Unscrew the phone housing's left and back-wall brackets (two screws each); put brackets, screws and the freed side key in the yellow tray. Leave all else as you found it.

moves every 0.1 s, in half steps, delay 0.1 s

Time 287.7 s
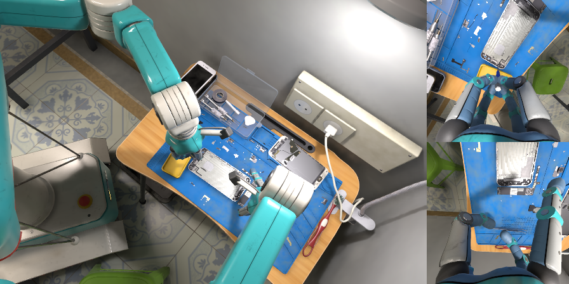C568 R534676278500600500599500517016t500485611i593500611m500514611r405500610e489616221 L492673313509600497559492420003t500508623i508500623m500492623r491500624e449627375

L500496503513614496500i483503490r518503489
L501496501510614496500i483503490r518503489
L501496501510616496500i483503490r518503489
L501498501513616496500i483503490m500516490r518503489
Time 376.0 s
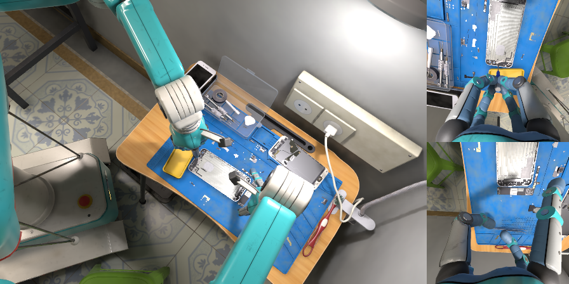C568 R534676278500600500599500517016t500485611i593500611m500514611r405500610e489616221 L494673317510599497522495403003t500508623i508500623m500492623r491500623e448607376

L503494500513614496500t500489493i484503490r517503490
L503498500513616496500i484503490r517503490
L503498500513616496500i484503490r517503490
L503496500513616496500t500490494i484503490m501517490r517503490
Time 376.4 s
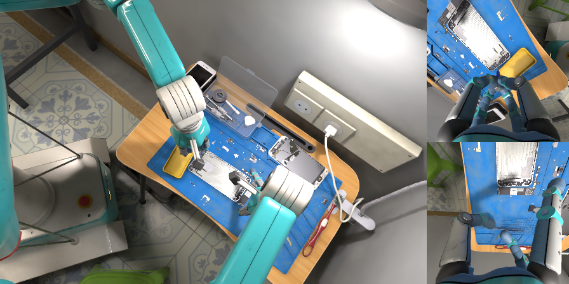C568 R534676278500600500599500517016t500485611i593500611m500514611r405500610e489616221 L495673317510599499442505419003t500508623i508500623m500492623r491500623e448608376

L503496500511616498500i484503490m501517490r517503490
L501498499511616498500i484503490m501517490r517503490
L500498497513616496500i484503490m501517489r517503490
L502496496510606496500i484503490m501517489r517503490
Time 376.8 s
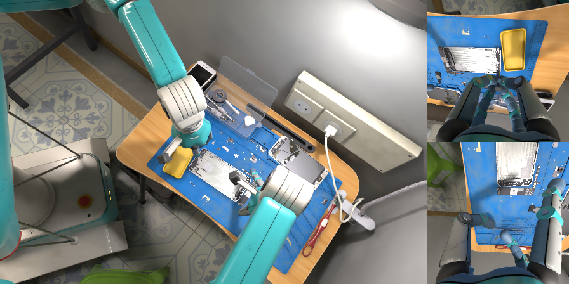C568 R534676278500600500599500517016t500485611i593500611m500514611r405500610e489616221 L496673317511599498401510491003t500508623i508500623m500492623r491500623e448609376

L500496497509582498500i484503490m501517489r517503490
L499496499506554497500t500489493i484503490m501517489r517503490
L499496499501528499500t500492495i488503493m501512493r512503493
L500496500500508500500t500493496i488503494m501512494r512503494
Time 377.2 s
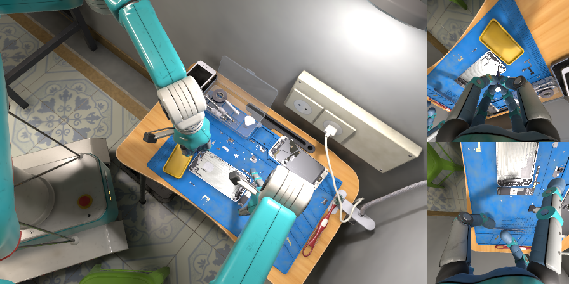C568 R534676278500600500599500517016t500485611i593500611m500514611r405500610e489616221 L496673316511599498415511551003t500508622i508500623m500492623r491500623e449610376

L500498500t500492496i488503494r512503494
Li488503494r512503494
Li488503493m501512493r513503493
Li488503493r513503493
